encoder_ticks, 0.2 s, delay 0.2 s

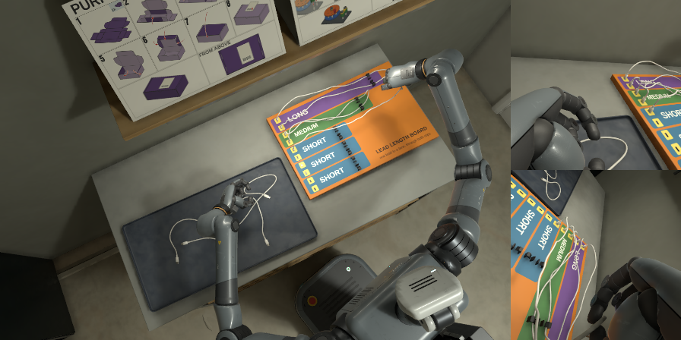R joints 19 62 20 91 82 -91 -59, 560 -517 244, 28 -17 -94, 55 84 1, 0, tips 15 33 108, 24 49 109, 6 45 64, -14 43 56. L joints 37 49 -35 97 90 -55 34, 599 78 114, -35 -68 -64, -93 32 18, 9, tips 17 -28 107, 26 -65 109, 6 -44 75, -13 -40 67. Torso joints 648. Base. Camera 286 218 1508, 25 -14 -96, -63 -77 -5
2266,2748,2276,3083,2980,1013,1371,0,15,33,108,24,49,109,6,45,64,-14,43,56,2467,2603,1652,3152,3072,1423,2438,9,17,-28,107,26,-65,109,6,-44,75,-13,-40,67,648,0,0,2048

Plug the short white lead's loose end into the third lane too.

2253,2743,2279,2955,2974,1038,1234,0,19,50,99,23,32,95,6,45,63,-13,43,56,2466,2604,1652,3152,3073,1423,2437,9,17,-28,107,25,-65,109,6,-44,75,-13,-40,67,648,0,0,2048
